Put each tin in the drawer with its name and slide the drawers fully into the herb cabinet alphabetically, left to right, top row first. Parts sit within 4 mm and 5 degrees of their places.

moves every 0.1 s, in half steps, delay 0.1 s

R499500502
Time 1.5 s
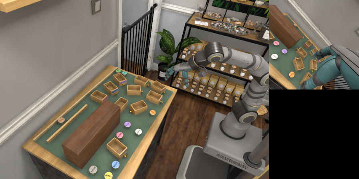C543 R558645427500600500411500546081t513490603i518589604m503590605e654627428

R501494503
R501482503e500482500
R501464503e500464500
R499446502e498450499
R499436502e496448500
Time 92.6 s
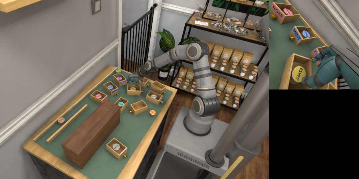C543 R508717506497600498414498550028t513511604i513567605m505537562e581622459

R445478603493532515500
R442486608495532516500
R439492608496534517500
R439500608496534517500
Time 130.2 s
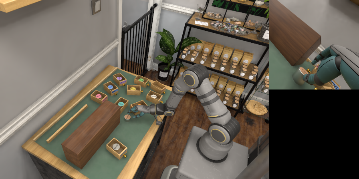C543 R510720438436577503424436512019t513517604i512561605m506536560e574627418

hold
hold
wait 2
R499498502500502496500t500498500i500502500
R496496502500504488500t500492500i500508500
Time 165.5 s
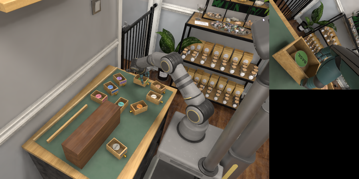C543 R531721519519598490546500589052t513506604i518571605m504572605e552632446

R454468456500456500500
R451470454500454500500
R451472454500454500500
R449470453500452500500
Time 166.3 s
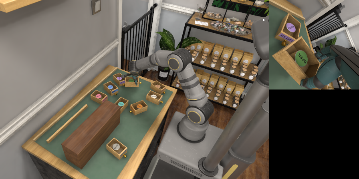C543 R514710503521598502490500599052t513506604i518571605m504572605e558618432

R451472454500454500500t502524497i499484498
R451470454498452499500
R449470453500452500500
R451472454500452500500
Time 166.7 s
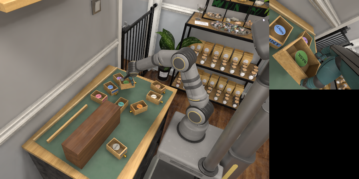C543 R505705495520598508462500593052t513506604i517571605m503571605e561614428

R452472452499454502500
R454470453497454501500
R453470455499454502500
R451470454500452500500
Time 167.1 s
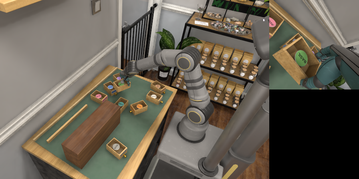C543 R497701488517598513441500580052t513506604i517571605m503571605e563613426

R451472454500452500500
R451472454500452500500
R453472455499452502500
R451470454499452502500
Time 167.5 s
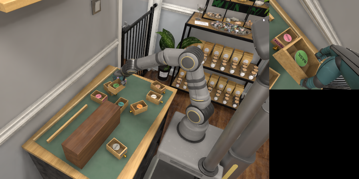C543 R488695479512598518418500557052t513506604i517571605m503571605e566611426

R451470454500452500500e512502522
R451472454500452500500
R452472457500452500500
R453474455499454502500
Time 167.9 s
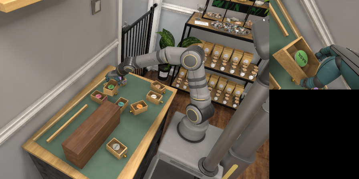C543 R480691472508598520406500535052t513506604i517571605m503571605e568612428

R453476455500454500500
R451482454500452500500
R451488454498452499500
R452494457497452501500
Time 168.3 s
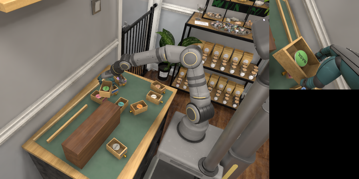C543 R471687464502598522400500507052t513506604i517571605m503571605e568614434

R452496457499452502500
R452498457499452502500
R453500455500452500500
R453500455500452500500
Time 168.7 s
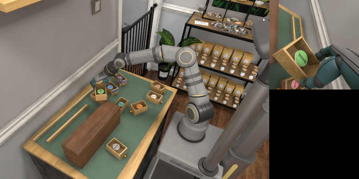C543 R461686455495598521403500475052t513506604i517571605m503571605e563622443

R453500455500452500500
R452500457499454502500
R453500455499454502500
R451504454500454500500
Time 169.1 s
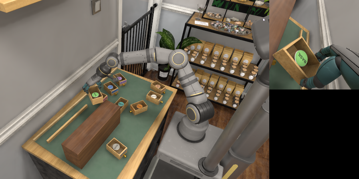C543 R454686448490598519413500451052t513506604i517571605m503571605e557628447

R453512455500452500500
R453532458500454500500
R457552463500458500500
R469570468500468500500
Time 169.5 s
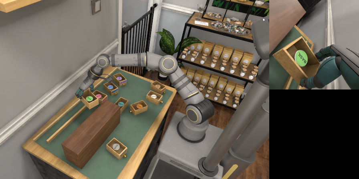C543 R444689440484598515432500426052t513506604i517571605m503571605e544643447

R481574474500476500500
R494562484
R501540491499494502500
R502520497
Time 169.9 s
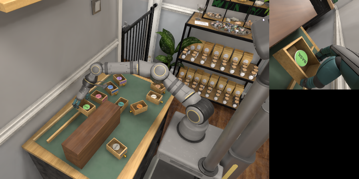C543 R441701435483598512443500418052t513506604i517571605m503571605e539650446

hold
R502500501500500500500
hold
hold
hold
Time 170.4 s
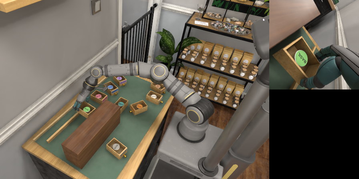C543 R441703435482598512443500418052t513506604i517571605m503571605e540650447

Rt500524497m501491499
R502496501
hold
hold
hold
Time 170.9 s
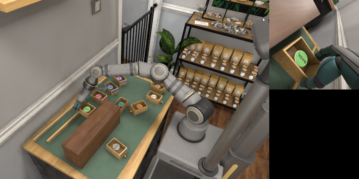C543 R441703435482598512443500418052t512506604i518571605m504571605e540650447

R504492498507500507500
R509488494512502515500
R514488493512502515500
R516492494e525480516
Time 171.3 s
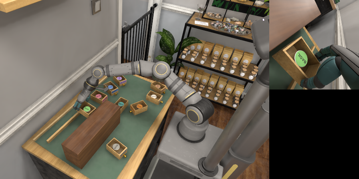C543 R442701434477596516443501418052t512506604i518571605m504571605e542647448

R513496494t502525497
R510498495
R509496501
R507492504498498499500
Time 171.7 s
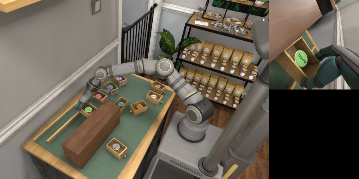C543 R444701433475595518443501418052t512506604i518571605m504571605e545644450

R506496502494494494500
R505502496492490490500
R505508489490488486500
R505508489492488487500
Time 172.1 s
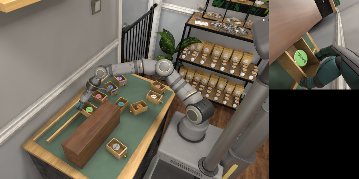C543 R445701433478597514446500416052t513506605i517571605m504571605e545645450

R505506492
R505502496499496494500
hold
hold
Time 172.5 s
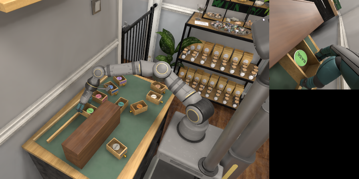C543 R446702432483598511449501414052t513506605i517571605m504571605e542648449

hold
R507500497
R514500490
R529500481
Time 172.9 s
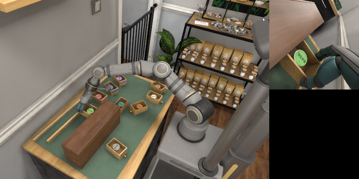C543 R446702431483598511449501414052t513506605i517571605m504571605e542648449

R542500475
R545500474
R540500478
hold
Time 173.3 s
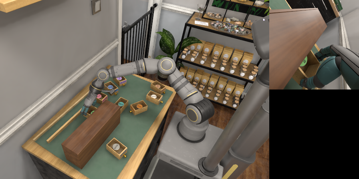C543 R453703427483598511449501414052t513506605i517571605m504571605e549642452

R512498493
R503498499
hold
hold
